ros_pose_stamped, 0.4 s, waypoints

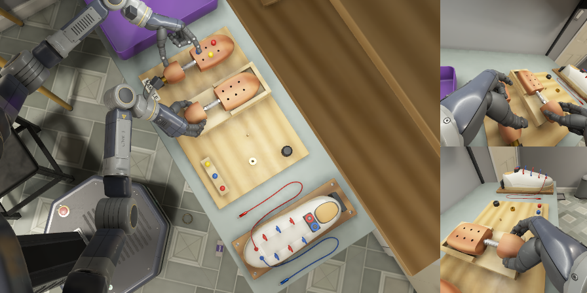R 542 88 76, 69 1 -72, -2 -100 -4, 49, tips 15 13 124, 23 76 125, 6 77 125, -10 43 56, -22 41 51. L 599 239 132, -15 -80 -58, -98 18 0, 59, tips 15 3 124, 15 -97 125, 6 -44 74, -10 -40 66, -21 -39 60. Base. Camera 421 -196 1329, 10 13 -99, 83 -56 1
right_pose: {position: {x: 0.5418, y: 0.0877, z: 0.0760}, orientation: {x: -0.928, y: 0.016, z: -0.373, w: 0.014}}
right_gripper: {position: 0.0486}
right_thumb: {thumb_x: 0.0148, thumb_y: 0.0130, thumb_z: 0.1241}
right_index: {index_x: 0.0232, index_y: 0.0763, index_z: 0.1251}
right_middle: {middle_x: 0.0057, middle_y: 0.0769, middle_z: 0.1251}
right_ring: {ring_x: -0.0100, ring_y: 0.0429, ring_z: 0.0559}
right_little: {little_x: -0.0218, little_y: 0.0414, little_z: 0.0511}
left_pose: {position: {x: 0.5989, y: 0.2387, z: 0.1321}, orientation: {x: 0.568, y: -0.683, z: 0.295, w: 0.353}}
left_gripper: {position: 0.0591}
left_thumb: {thumb_x: 0.0150, thumb_y: 0.0035, thumb_z: 0.1244}
left_index: {index_x: 0.0154, index_y: -0.0973, index_z: 0.1251}
left_middle: {middle_x: 0.0061, middle_y: -0.0439, middle_z: 0.0740}
left_ring: {ring_x: -0.0099, ring_y: -0.0402, ring_z: 0.0661}
left_little: {little_x: -0.0215, little_y: -0.0389, little_z: 0.0598}
base: {forward: 0.0000, left: 0.0000, turn_left: 0.000}

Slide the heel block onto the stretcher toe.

right_pose: {position: {x: 0.5502, y: 0.0867, z: 0.0761}, orientation: {x: -0.928, y: 0.016, z: -0.373, w: 0.014}}
right_gripper: {position: 0.0343}
right_thumb: {thumb_x: 0.0170, thumb_y: 0.0430, thumb_z: 0.1173}
right_index: {index_x: 0.0213, index_y: 0.0611, index_z: 0.1220}
right_middle: {middle_x: 0.0058, middle_y: 0.0629, middle_z: 0.1211}
right_ring: {ring_x: -0.0101, ring_y: 0.0432, ring_z: 0.0558}
right_little: {little_x: -0.0214, little_y: 0.0414, little_z: 0.0510}
left_pose: {position: {x: 0.5988, y: 0.2387, z: 0.1321}, orientation: {x: 0.568, y: -0.683, z: 0.295, w: 0.353}}
left_gripper: {position: 0.0589}
left_thumb: {thumb_x: 0.0152, thumb_y: 0.0034, thumb_z: 0.1240}
left_index: {index_x: 0.0156, index_y: -0.0971, index_z: 0.1248}
left_middle: {middle_x: 0.0061, middle_y: -0.0439, middle_z: 0.0741}
left_ring: {ring_x: -0.0099, ring_y: -0.0404, ring_z: 0.0661}
left_little: {little_x: -0.0211, little_y: -0.0391, little_z: 0.0598}
base: {forward: -0.0001, left: -0.0005, turn_left: 0.000}
